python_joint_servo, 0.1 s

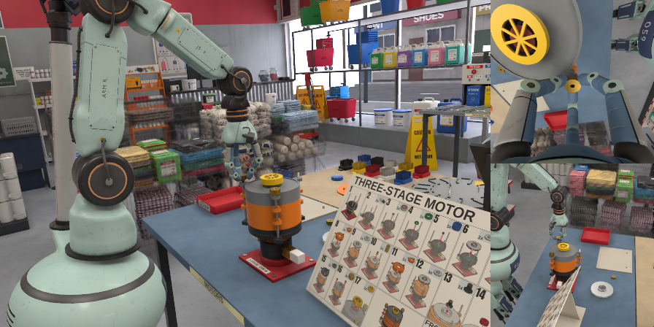R joints 1 -3 125 0 50 -139, 332 -9 1046, 0 0 -100, -74 67 0, 19, tips 0 -17 146, 16 9 146, -15 9 146. Torso joints 273. Base. Camera -186 -898 1327, 50 83 -24, 85 -53 -8
arm.servo_j([0.026, -0.058, 2.181, 0.004, 0.881, -2.429])
arm.gripper.move(0.019)
arm.move_thumb(0.000, -0.017, 0.146)
arm.move_index(0.016, 0.009, 0.146)
arm.move_middle(-0.015, 0.009, 0.146)
torso.move(0.273)
base.move(0.000, 0.000, 0.000)

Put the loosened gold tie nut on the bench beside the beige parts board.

arm.servo_j([0.026, -0.064, 2.179, 0.003, 0.890, -2.761])
arm.gripper.move(0.004)
arm.move_thumb(0.000, -0.002, 0.137)
arm.move_index(-0.002, -0.002, 0.134)
arm.move_middle(0.006, -0.002, 0.134)
